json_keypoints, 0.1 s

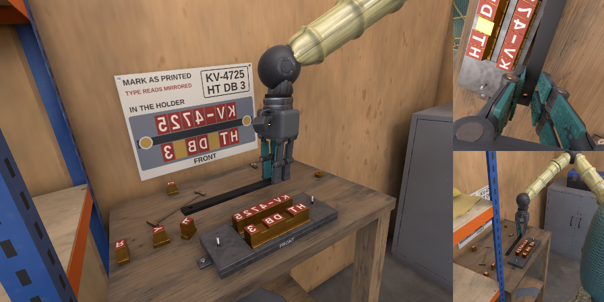R 609 -40 90, -1 9 -100, 99 16 1, 19. Base. Camera 210 240 316, 88 -36 -32, -41 -91 -11
{"arm": {"points": [609.7, -50.5, 209.6, 589.5, -43.3, 89.9, 628.5, -37.1, 90.2]}, "base": [0.0, 0.0, 0.000]}

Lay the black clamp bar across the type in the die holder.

{"arm": {"points": [571.8, -79.4, 206.7, 560.2, -67.5, 87.4, 580.6, -65.6, 87.4]}, "base": [0.1, 0.0, 0.000]}
